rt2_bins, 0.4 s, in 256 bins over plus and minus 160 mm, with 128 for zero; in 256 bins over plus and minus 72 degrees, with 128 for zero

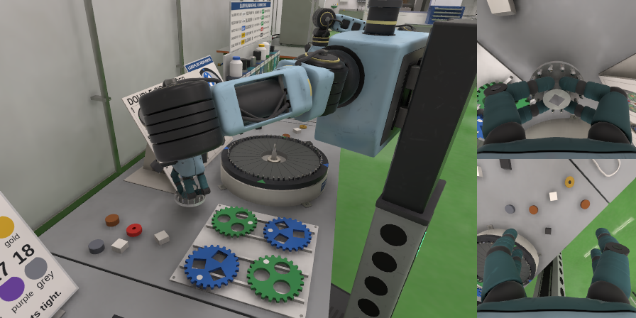R 342 -330 225, 0 0 -100, -50 -86 0, 112, tips 19 -66 131, 19 66 131, -19 66 131, -19 -66 131. L 339 316 39, 0 0 -100, 95 -30 0, 4, tips 19 11 107, 19 -10 107, -19 -14 109, -19 14 109. Base. Camera -170 751 503, 55 -69 -47, -77 -64 3

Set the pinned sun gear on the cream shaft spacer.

0 128 128 128 128 128 128 0 128 128 128 128 128 128 128 128 128 128 128 128 125 62 165 128 128 119 255 128 128 128 128 128 128 128 128 128 128 128 128 128 128 128
